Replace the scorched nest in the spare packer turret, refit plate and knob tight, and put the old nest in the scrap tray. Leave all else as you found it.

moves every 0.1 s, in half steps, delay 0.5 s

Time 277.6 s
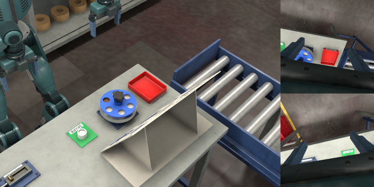C547 R409750487499600500572500569110e347723457 L481732547500600499573500569110e493703617

hold
B501497495
B504490483
B507482469
B510476459
B511473455
B510475459
B507482469
B503492484
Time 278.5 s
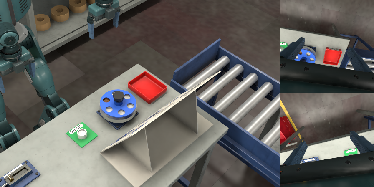C547 R405750483499600500575501566110e344723456 L479732541500600499575501566110e493703612

hold
hold
hold
hold
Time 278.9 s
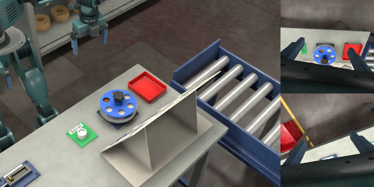C547 R387751468499600501583500556110e323723449 L467732515500600500583500556110e491703585

hold
hold
L519506487500488500492e499494496
L540510469500474500478e497484491
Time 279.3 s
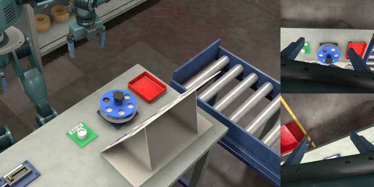C547 R385750467499600500583500555110e318723448 L466732513500600499584500555110e490703580

L556514455500464500500
L568518447500456500479
L573522443500452500500
L573522443499452498482
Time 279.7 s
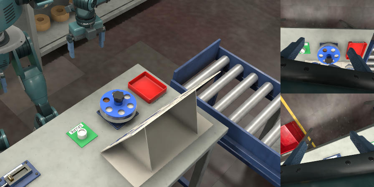C547 R385750467499600500583500555110e318723449 L466732513500600499583500556109e490703580

L570522446499452498500
L566526452499454498494
L546536467499466498500
L521538482499478498500
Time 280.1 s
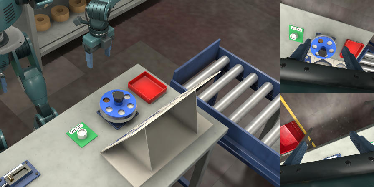C547 R385750467499600500583500555110e318723448 L479736503499600500563501578075e489702575

L506526494499488498500
hold
hold
hold
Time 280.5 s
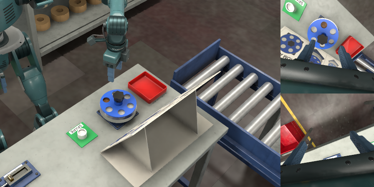C547 R385750467499600500583500555110e318723448 L494741491499600500533500594060e487703565

L501518497
L504540492500500500497
L507560489
L506568487
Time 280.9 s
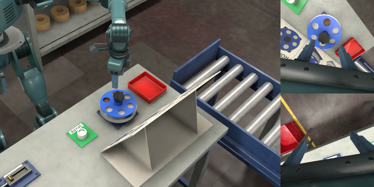C547 R385750467499600500583500555110e318723449 L495745490500600500526500597060e487705563

L503560490
L502546495
L501536497
L500530500
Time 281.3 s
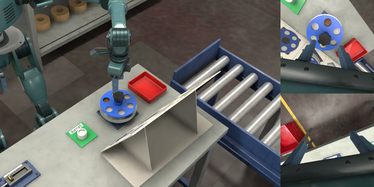C547 R385750467499600500583500555110e318723448 L496751489500600500526500597057e487707563

L500518500
hold
hold
L500498500500498500469
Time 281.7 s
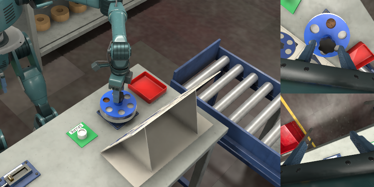C547 R385750467499600500583500555110e318723448 L497763487500600500526500597057e486712562

hold
hold
hold
hold
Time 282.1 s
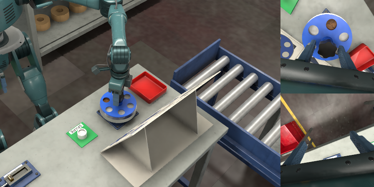C547 R385750467499600500583500555110e318723448 L497766487500600500526500597057e486714562

hold
hold
hold
L500500500500454500500e501492497
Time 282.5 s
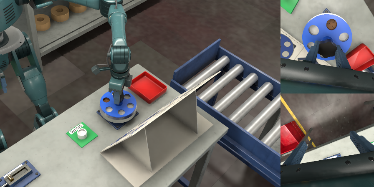C547 R385750467499600500583500555110e318723448 L497766487500600500525500597038e486714562

L500500500500408500500
L500500500500394500500
L500500500500392500500
L500500500500392500500
L500500500500390500500
L500500500500390500500
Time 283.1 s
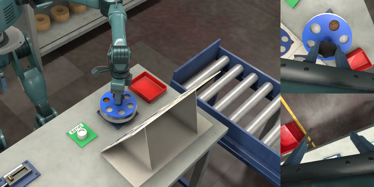C547 R385750467499600500583500555110e318723448 L497766487500600500502500600038e486713562

L500500500500390500500
L500500500500392500500
L500500500500392500500
L500500500500390500500
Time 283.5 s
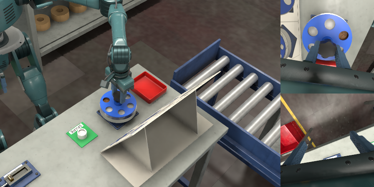C547 R385750467499600500583500555110e318723448 L497766487500600500428500570038e486714562

L500500500502390499500
L500500500502390499500e499494498
L500500500502390499500
L500500500502392499500
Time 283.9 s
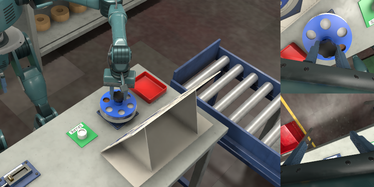C547 R385750467499600500583500555110e318723448 L497766487499600500400499494038e486714562

L500500500502390499500
L500500500502390499500
L500500500502390499500
L500500500502392499500
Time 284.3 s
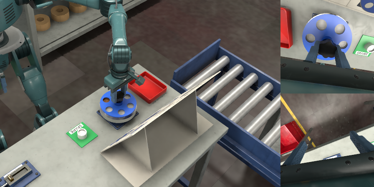C547 R385750467499600500583500555110e318723449 L497766487499600499437499423038e487714562

L500500500502390499500
L500500500503390501500
L500500500501398502500e501492496
L500500500501436502500
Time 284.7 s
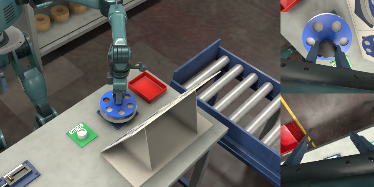C547 R385750467499600500583500555110e318723448 L497766487499600499514499401038e487714562

hold
L500500500501496502500
hold
hold
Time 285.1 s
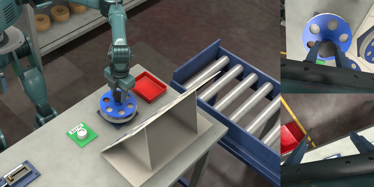C547 R385750467499600500583500555110e318723448 L497766487500600499582499443038e487715562

L500500500501500502514
hold
hold
hold
L500500500500508500500
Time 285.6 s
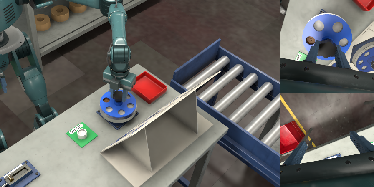C547 R385750467499600500583500555110e318723448 L497766487500600499591500459038e487713562

L500500500500546500500
L500500500500584500500
L500500500500602500500
L500500500500606500500
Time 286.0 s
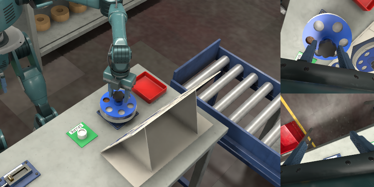C547 R385750467499600500583500555110e318723448 L497766487499600499591500459052e487713562

L500500500500608500500
L500500500500608500500
L500500500500606500500
L500500500500606500500
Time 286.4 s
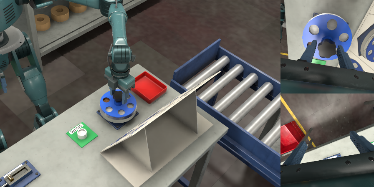C547 R385750467499600500583500555110e318723448 L497766487499600499566500425052e487713562

L500500500500606500500
L498500501500606500500
L498500501500606500500
L500500500498606501500
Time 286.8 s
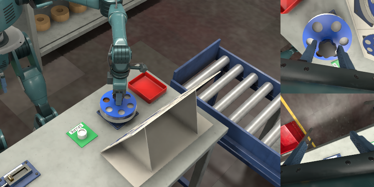C547 R385750467499600500583500555110e318723448 L497766487499600500491500400052e486714562

L502500499499606503500
L500500500500606500500
L500500500500606500500
L500500500500606500500
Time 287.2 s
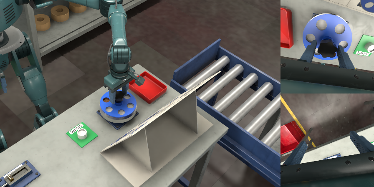C547 R385750467499600500583500555110e318723448 L497766487500600500422500437052e486714562

L500500500500608500500
L500500500500608500500
L500500500500606500500
L500502500500606500500
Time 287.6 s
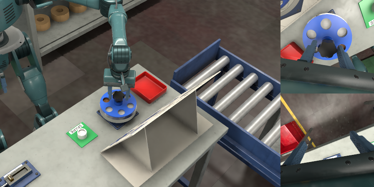C547 R385750467499600500583500555110e318723448 L497766487500600500401500512052e486714562

L500500500500606500500
L500500500500606500500e501492497
L500500500500606500500
L500500500501606502500
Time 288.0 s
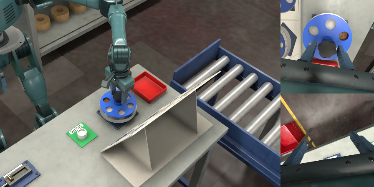C547 R385750467499600500583500555110e318723448 L497766487500600500441500580052e486714562

L502500499501606502500
L500500500500598500500
L500500500500562500500
hold
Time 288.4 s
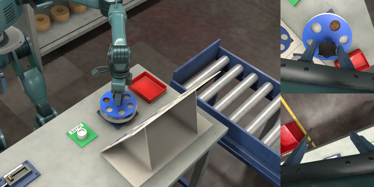C547 R385750467499600500583500555110e318723448 L497766487500600500517500599052e486713562

hold
L500500500500500500474
hold
hold
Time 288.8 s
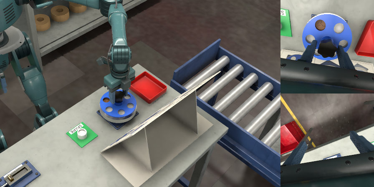C547 R385750467499600500583500555110e318723448 L497766487500600500579501562052e486713562

L500500500
L500500500500492500500
L500500500500454500500
L500500500499414498500
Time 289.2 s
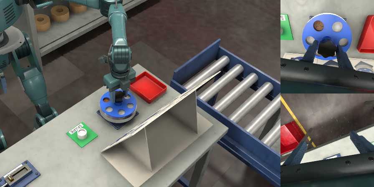C547 R385750467499600500583500555110e318723448 L497766487499600500581501558042e486713562

L500500500499398498500
L500500500502394499500
L500500500502394499500
L500500500502394499500
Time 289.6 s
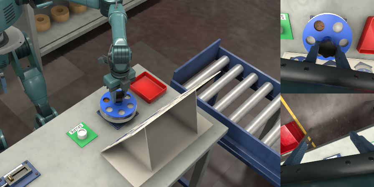C547 R385750467499600500583500555110e318723448 L497766487499600500577501564038e486713562

L500500500502394499500
L500500500502392499500e501492496
L500500500502392499500
L500500500502392499500
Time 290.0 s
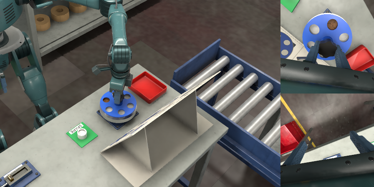C547 R385750467499600500583500555110e318723448 L497766487499600499511501599038e486714562

L500500500502392499500
L500500500502394499500
L500500500503394501500
L500500500503392501500
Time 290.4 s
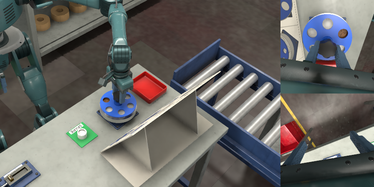C547 R385750467499600500583500555110e318723449 L497766487499600499437500577038e487714562

L500500500503394501500
L500500500503394501500
L502500499503392501500
L502500499501392502500
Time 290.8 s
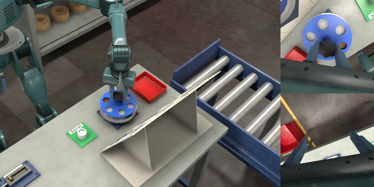C547 R385750467499600500583500555110e318723448 L497766487500600499400500508038e487714562

L502500499501394502500
L502500499501392502500e500492500
L502500499501394502500
L502500499501394502500
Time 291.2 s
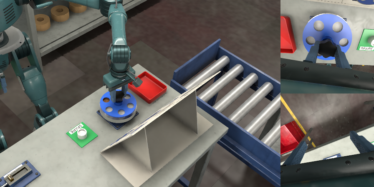C547 R385750467499600500583500555110e318723448 L497766487500600499425499433038e487714562

L502500499501392502500
L502500499501392502500
L502500499500394500500
L502500499500400500500
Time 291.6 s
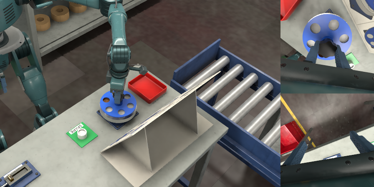C547 R385750467499600500583500555110e318723448 L497766487500600499496499400038e487713562

L502500499500438500500
L500500500500478500500
hold
hold
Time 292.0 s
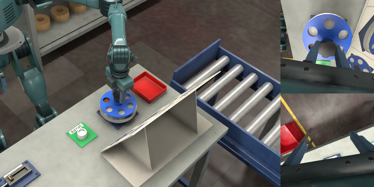C547 R385750467499600500583500555110e318723448 L497766487500600500570500428038e486713562

L500500500500500500514
hold
hold
hold
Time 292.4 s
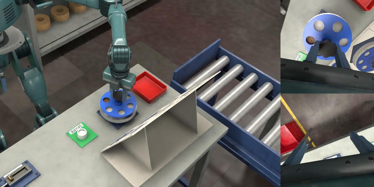C547 R385750467499600500583500555110e318723448 L497766487500600500591500459038e486714562

L500500500500508500500
L500500500500546500500
L500500500500584500500
L500500500500602500500
L500500500501606502500
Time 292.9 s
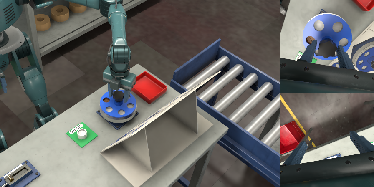C547 R385750467499600500583500555110e318723448 L497766487500600500591500459052e486714562

L500500500501606502500
L500500500498606501500
L500500500498608501500
L501500502500608500500
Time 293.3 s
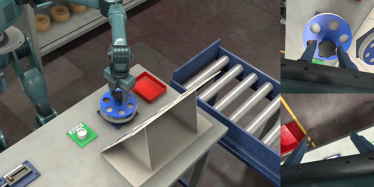C547 R385750467499600500583500555110e318723448 L497766487500600500573500432052e486714562

L500500500500606500500
L500500500500606500500
L500500500500606500500
L500500500500608500500
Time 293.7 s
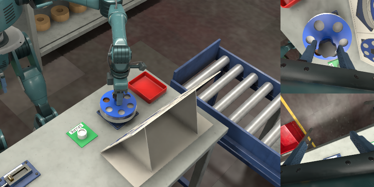C547 R385750467499600500583500555110e318723448 L497766487499600500502500400052e486714562

L500500500500608500500
L500500500500606500500
L500500500498606501500e503492501
L500500500499606503500
